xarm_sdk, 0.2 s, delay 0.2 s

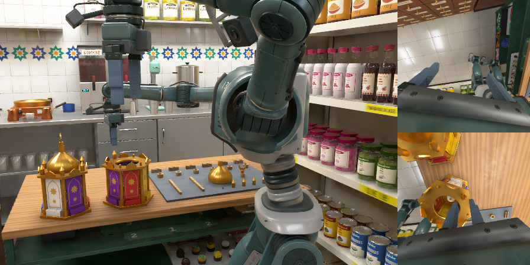R 576 -382 232, -1 0 -100, 47 -88 0, 26. L 305 359 484, 0 0 -100, 0 -100 0, 110. Base. Camera 126 1002 538, 7 -98 -19, -100 -7 -1
right.set_servo_cartesian([576.2, -382.1, 231.5, -179.8, 0.5, 28.3])
right.set_gripper_position(199)
left.set_servo_cartesian([305.1, 359.1, 484.1, -180.0, 0.0, 0.0])
left.set_gripper_position(850)
base.move(0.0, 0.0, 0.0)

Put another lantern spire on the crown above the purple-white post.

right.set_servo_cartesian([576.3, -382.1, 231.5, -179.9, 0.5, 28.3])
left.set_servo_cartesian([305.2, 359.3, 484.0, -180.0, 0.0, 0.0])
base.move(17.4, 29.3, -4.2)
